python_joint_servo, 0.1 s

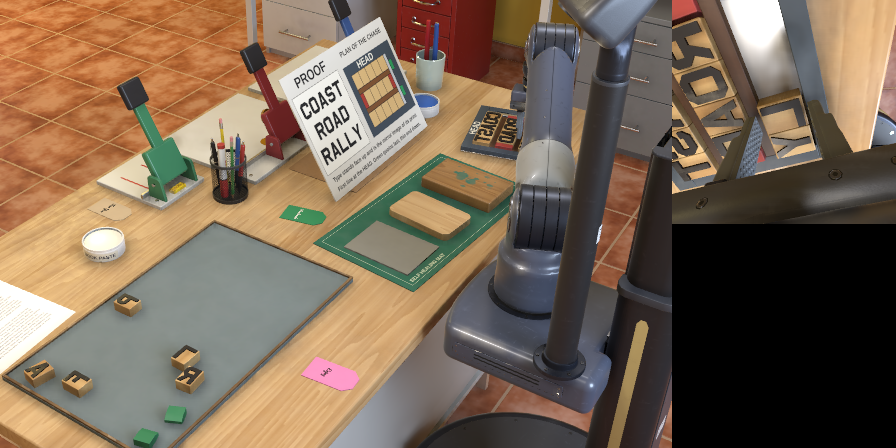R joints 66 64 45 -1 70 11, 315 -568 43, -1 -1 -100, -97 -24 1, 46. Torso joints 445. Base. Camera -415 1382 1189, 46 -68 -57, -83 -55 0
arm.servo_j([1.146, 1.117, 0.791, -0.009, 1.230, 0.187])
arm.gripper.move(0.046)
torso.move(0.445)
base.move(0.000, 0.000, 0.000)

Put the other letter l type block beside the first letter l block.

arm.servo_j([1.130, 1.053, 0.855, -0.009, 1.231, 0.186])
